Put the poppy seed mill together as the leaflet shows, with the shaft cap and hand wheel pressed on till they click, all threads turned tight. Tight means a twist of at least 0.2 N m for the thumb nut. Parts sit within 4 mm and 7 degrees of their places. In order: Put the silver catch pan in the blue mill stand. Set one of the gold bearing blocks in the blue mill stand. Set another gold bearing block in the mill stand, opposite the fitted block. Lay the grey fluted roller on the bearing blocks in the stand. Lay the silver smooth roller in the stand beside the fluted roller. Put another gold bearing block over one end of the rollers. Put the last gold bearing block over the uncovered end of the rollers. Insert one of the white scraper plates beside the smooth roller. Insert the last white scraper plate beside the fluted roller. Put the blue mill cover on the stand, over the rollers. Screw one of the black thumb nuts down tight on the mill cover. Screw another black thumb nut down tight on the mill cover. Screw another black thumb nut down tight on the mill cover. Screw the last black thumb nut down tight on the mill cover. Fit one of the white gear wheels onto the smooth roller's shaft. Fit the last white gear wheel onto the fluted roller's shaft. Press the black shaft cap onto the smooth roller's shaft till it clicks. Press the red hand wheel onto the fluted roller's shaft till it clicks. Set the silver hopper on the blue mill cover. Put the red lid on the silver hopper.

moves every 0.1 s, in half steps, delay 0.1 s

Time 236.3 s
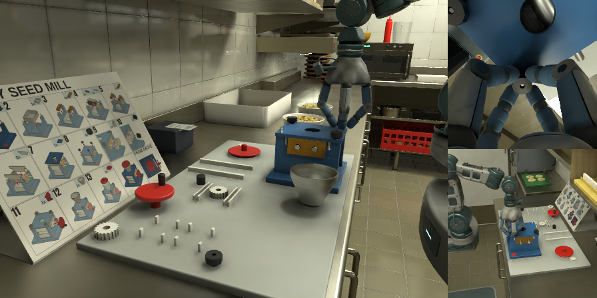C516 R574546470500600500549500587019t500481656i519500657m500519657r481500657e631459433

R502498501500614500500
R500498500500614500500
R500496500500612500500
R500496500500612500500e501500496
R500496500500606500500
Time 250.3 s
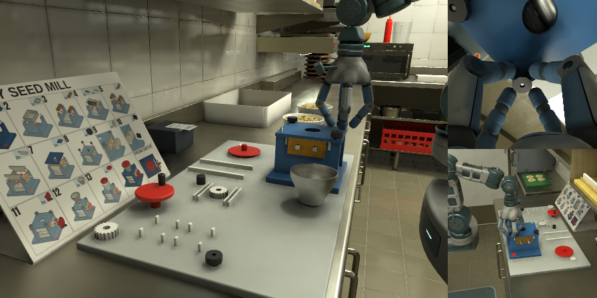C516 R574546470500600500507500600033t500474658i525500657m500526657r474500657e632459433

R500500500500388500500
R500500500498386499500
R500500500498386499500
R500500500500388500500
R500500500500388500500
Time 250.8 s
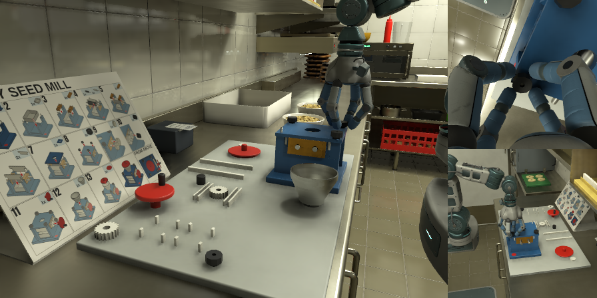C516 R574546470500600500417500556033t500474658i525500657m500526657r474500657e632459434

R500500500500388500500
R500500500500388500500
R500500500502388501500
R500500500502388501500
R500500500500386500500
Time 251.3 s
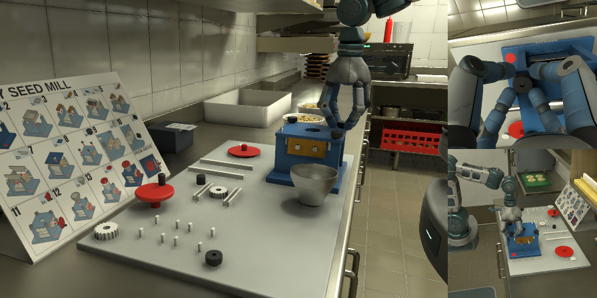C516 R574546470500600500406500466033t500474658i525500657m500526657r474500657e632459434

R500498500501386498500
R498500499501388498500
R498500499500388500500
R500500500500388500500
R502500501500388500500
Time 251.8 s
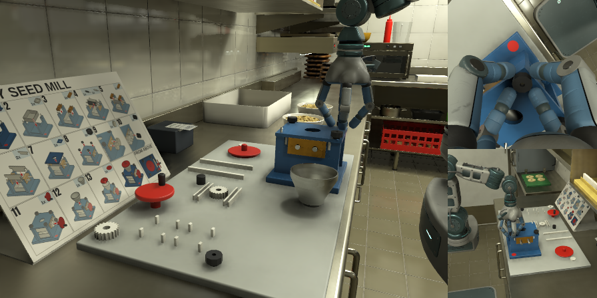C516 R573546470500600500482500402033t500474658i526500657m500526657r474500657e632459434

R500500500500412500500
R500500500500456500500
hold
hold
hold
